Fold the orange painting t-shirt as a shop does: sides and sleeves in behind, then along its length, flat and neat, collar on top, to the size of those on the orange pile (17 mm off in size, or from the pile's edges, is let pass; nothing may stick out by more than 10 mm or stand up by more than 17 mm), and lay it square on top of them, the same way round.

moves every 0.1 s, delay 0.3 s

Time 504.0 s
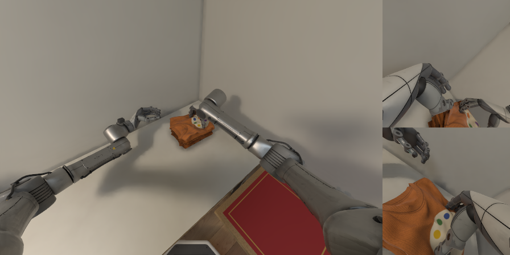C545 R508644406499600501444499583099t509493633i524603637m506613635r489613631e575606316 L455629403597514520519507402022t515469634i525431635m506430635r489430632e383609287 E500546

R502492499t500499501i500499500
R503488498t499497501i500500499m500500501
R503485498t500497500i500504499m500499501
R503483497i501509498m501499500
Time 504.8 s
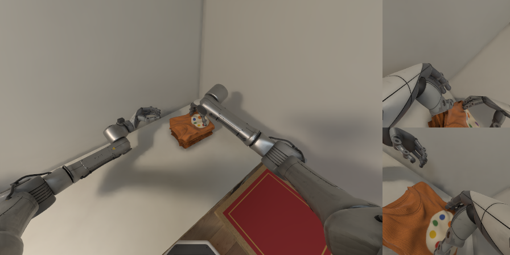C545 R509636405500600500444500583104t509490633i525608636m506613635r489613631e578604317 L455629402597514520519507402022t515469634i525431635m506430635r489430632e383609287 E500546

R510490493
R508493494
R506495496
hold
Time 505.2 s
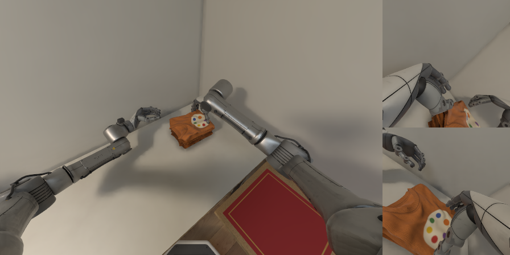C545 R512631403500600500444500583104t509490633i525612635m507613636r489613631e581603316 L455629402597514520519507402022t515469634i525431635m506430635r489430632e383609287 E500546

hold
hold
R501498498 L501498499500500501500
R501497498501500500500 L501496498499500502500
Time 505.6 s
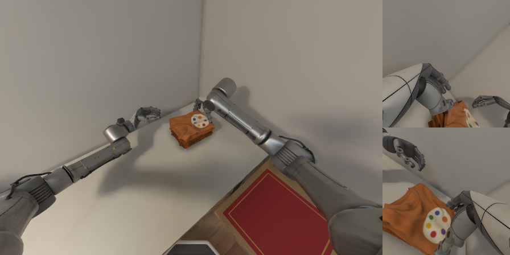C545 R515629402500600500444500583104t509490633i525612635m507613636r489613631e583603316 L455629402597514520519507402022t515469634i525431635m506430635r489430632e383609287 E500546

R501496498501500501500 L501493498498500503500
R502495498501500501500 L502492498497499504500
R502493497502500501500 L502489498496499506500
R502492495503500502500 L502487498495499508500
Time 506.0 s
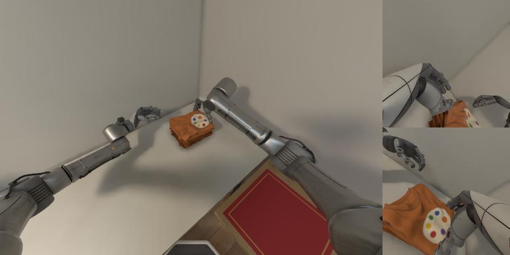C545 R515628402499600501444499583104t509490633i525612635m507613636r489613631e584603316 L455628402597517520519506402022t515469634i525431635m506430635r489430632e381607287 E500546

R503491492503500503500 L502485497493499510500
R505491490503500502500 L503484497492500511500
R506491488504500502500 L503484497492500512500
R506491486504500503500 L502484497492499512500
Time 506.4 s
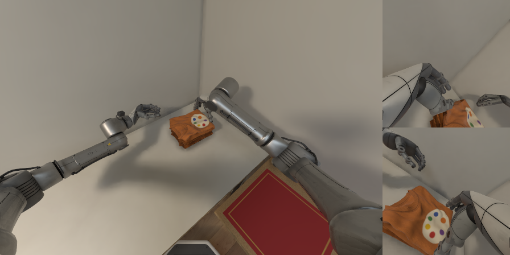C545 R515625400497600504444494583104t509490633i525612635m507613636r489613631e586604314 L455624402594529520521500402022t515469634i525431635m506430635r489430632e375599288 E500546

R506492484503500503500 L502485497492499512500
R506493483503500502500 L502486497492499512500
R507494483503500502500 L502486497491499512500
R508494482503500503500 L502487497491499513500
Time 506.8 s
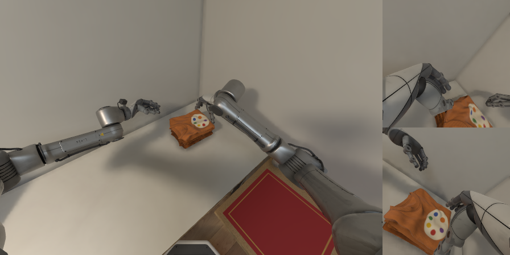C545 R517622396494599510445488582104t509490633i525612635m507613636r489613631e590607310 L456619401588544517522493403022t515469634i525431635m506430635r489430632e370585293 E500546

R507495482503500503500 L502488498492499513500e506448520
R507496482503500502500 L502488498492499512500
R507496483503500502500 L502489498491499512500
R506496484503500502500 L502491498491499512500
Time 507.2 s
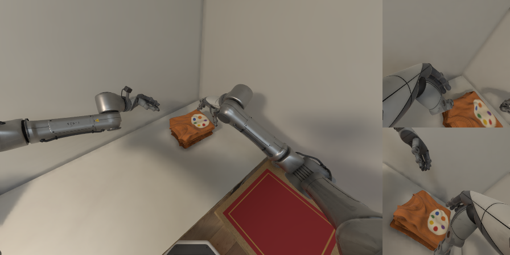C545 R520619388490598515445482582104t509490633i525612635m507613636r489613631e595611305 L456614400578561512527485405022t515469634i525431635m506430635r489430632e368564301 E500546

R505497486503500502500 L502492498493499511500
R504498488502500502500 L503493498494500510500
R503498491502500502500 L502495499495500508500
R502498494 L502496500496500506500
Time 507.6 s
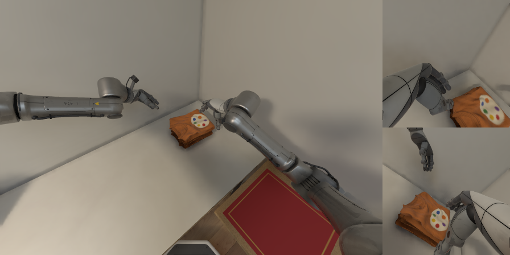C545 R522617381486597521446475581104t509490633i525612635m507613636r489613631e600615297 L455611399566575505532477408022t515469634i525431635m506430635r489430632e373543308 E500546

R501499496501499500500 L502498500497500504500
R501499497 L501498499
L500498499500500501500
L500498499500500501500
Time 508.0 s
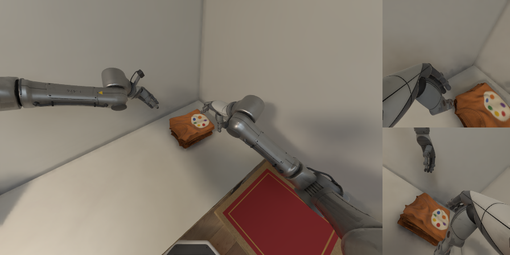C545 R523617379485596523446473580104t509490633i525612635m507613636r489613631e601617294 L456610399559581500535475410022t515469634i525431635m506430635r489430632e377538312 E500546

hold
hold
R499500498
R498500498
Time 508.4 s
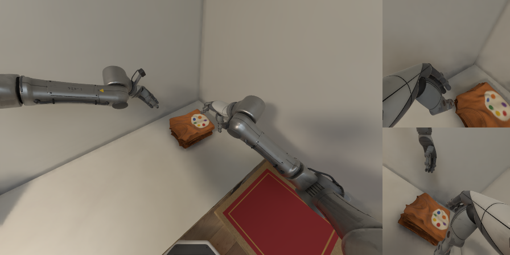C545 R523617378485596523446473580104t509490633i525612635m507613636r489613631e602617294 L456610399558582499535475410022t515469634i525431635m506430635r489430632e377537312 E500546

R496501497498500500500
R495503495
R493505494497500499500
R490506493496500499500
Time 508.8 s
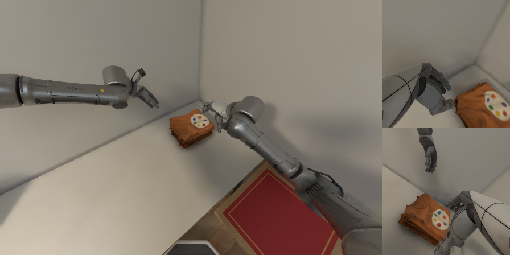C545 R522617378485596522446473580104t509490633i525612635m507613636r489613631e601617294 L456610399558582499535475410022t515469634i525431635m506430635r489430632e377537312 E500546

R488508492495500498500
R488510492495500498500
R488512492494500498500
R488514492494500498500
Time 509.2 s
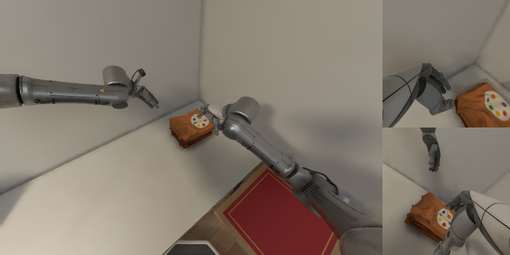C545 R518621375487598516446479581104t509490633i525612635m507613636r489613631e598618295 L456610399558582499535475410022t515469634i525431635m506430635r489430632e377537312 E500546

R489515493494500498500
R490515493494500498500
R491516494494500498500
R492517495494500499500
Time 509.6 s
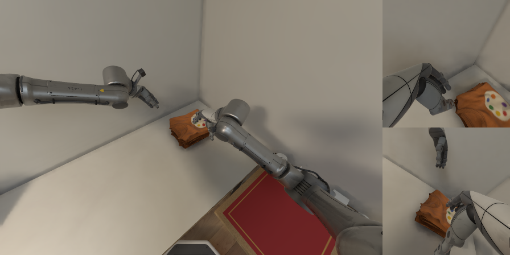C545 R513627372490599507445488583104t509490633i525612635m507613636r489613631e593619297 L456610399558582499535475410022t515469634i525431635m506430635r489430632e378537312 E500546

R495518496
R496517496
R497516496
R499514497
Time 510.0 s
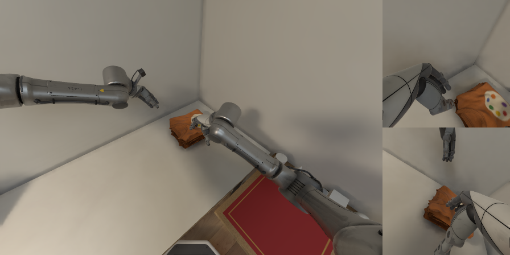C545 R509635369492600499445496583104t509490633i525612635m507613636r489613631e590620297 L456610399558582499535475410022t515469634i525431635m506430635r489430632e378537312 E500546

R500511498
R500509499
R500506499
R501503499
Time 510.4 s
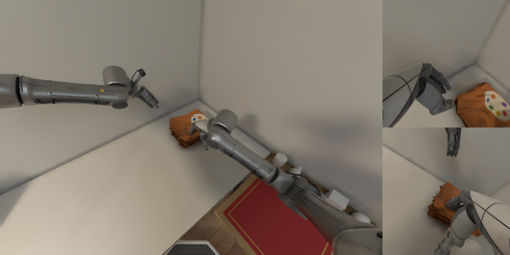C545 R508642369491600499445496583104t509490633i525612635m507613636r489613631e589623294 L456610399558582499535475410022t515469634i525431635m506430635r489430632e378537312 E500546

R501501499
hold
hold
Rm500499500
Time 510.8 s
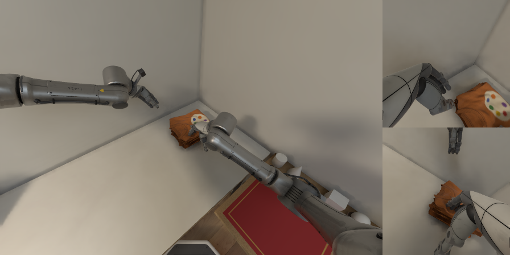C545 R508644369491600499445496583104t509490633i525613635m507613635r489613631e589624293 L456610399558582499535475410022t515469634i525431635m506430635r489430632e378537312 E500546

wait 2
R501501499
hold
R500501499m500499500
hold
R499500498
R499500497
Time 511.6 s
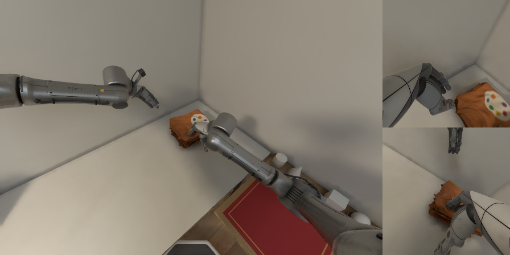C545 R508644369491600500445495583104t509490633i525613635m507613635r489613631e589624293 L456610400558582499535475410022t515469634i525431635m506430635r489430632e378537312 E500546

R499500497i499500500
R499500498
R499500498
R499500498m500498500
Ri501499500
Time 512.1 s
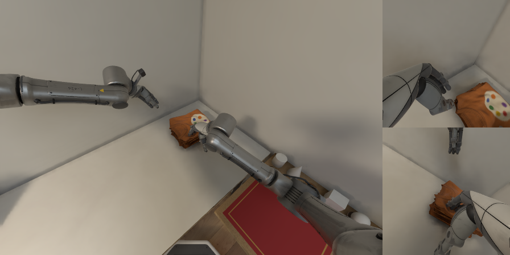C545 R508644368491600500445495584104t509490633i525613635m506613635r489613631e589624293 L456610400558582499535475410022t515469634i525431635m506430635r489430632e378537312 E500546

hold
hold
Rm501499501
hold
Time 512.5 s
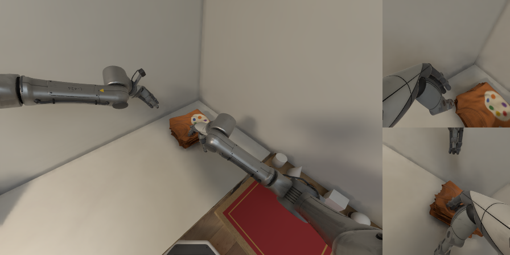C545 R507644368491600500445495584104t509490633i524612635m506613635r489613631e589624293 L456610399558582499535475410022t515469634i525431635m506430635r489430632e378537312 E500546

hold
Ri501500500
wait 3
Ri500499500m501499500
R500499499i500497500
R500497499i500496501
R500494499i500495502m501499501
R501489499i500495502
R503485499i500500501
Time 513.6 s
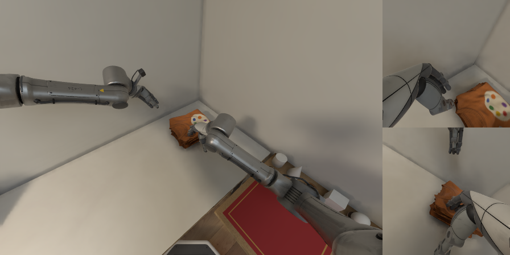C545 R507644368491600500445495584104t509490633i525612634m506613635r489613631e588624293 L456610400558582499535475410022t515469634i525431635m506430635r489430632e378537312 E500546

R506481500i500504499m500500499
R509478501502499500500i500505499m499501499
R512477502505500501500e512491505
R514478503506500502500e514492501
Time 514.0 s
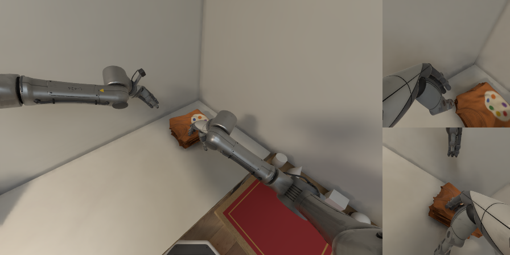C545 R508640368491600499445496584103t509490633i525607636m507612636r489613631e589623294 L456610399558582499535475410022t515469634i525431635m506430635r489430632e378537312 E500546

R516479503505500501500
R517482503505500501500
R517485504506500502500
R516489504506500502500
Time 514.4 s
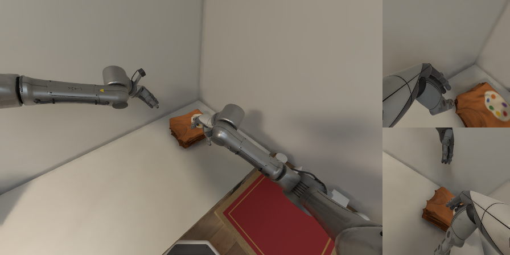C545 R512630370490599505445490583104t509490633i525612635m506613635r489613631e594620296 L456610399558582499535475410022t515469634i525431635m506430635r489430632e378537312 E500546

R514492504505500501500
R511494504504500501500
R508497503503500501500
R506498501503500500500
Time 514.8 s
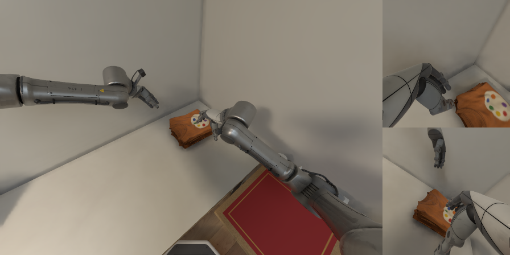C545 R520624372488598515445481582104t509490633i525612635m506613635r489613631e601618293 L456610399558582499535475410022t515469634i525431635m506430635r489430632e377537312 E500546

R504499500502500500500
R502499500
hold
hold
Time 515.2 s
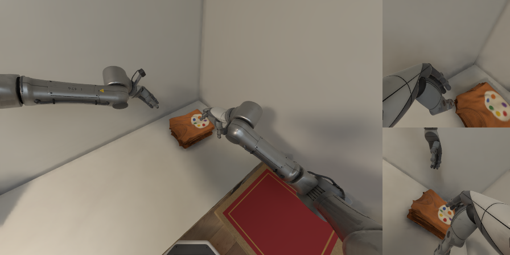C545 R523623374487597519445477580104t509490633i525612635m506613635r489613631e603618291 L456610399558582499535475410022t515469634i525431635m506430635r489430632e377537312 E500546

hold
R499499501
R498499502499500500500
R497499505498500499500
R496500508498500499500
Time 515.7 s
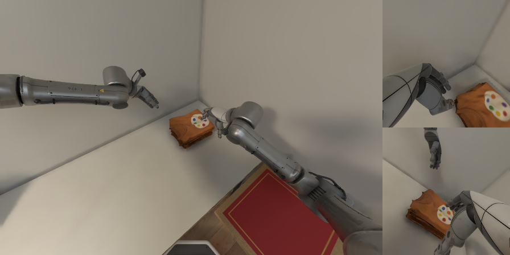C545 R523623374487597519445477580104t509490633i525612635m506613635r489613631e603618291 L456610399558582499535475410022t515469634i525431635m506430635r489430632e377537312 E500546

R494501511497500498500
R492500514496500498500
R491500516494500498500
R490501519494499497500
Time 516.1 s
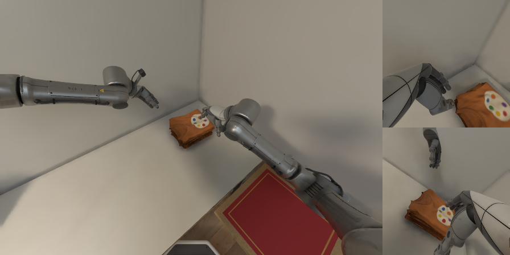C545 R521623377488598516445480581104t509490633i525612635m506613635r489613631e600616296 L456610399558582499535475410022t515469634i525431635m506430635r489430632e377537312 E500546

R489502521493499496500
R488502522492500496500
R488503522492500496500
R489504521492500496500
